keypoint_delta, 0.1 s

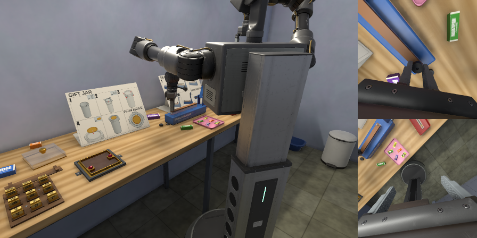R 380 87 1208, 0 100 0, 97 0 24, 110. L -40 460 1265, 0 100 0, -16 0 -99, 24. Base. Camera 563, 0 39 92, 100 -1 0

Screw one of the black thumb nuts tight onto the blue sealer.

R501500500499500500499501500 L500499500475500500525500501 B500500500
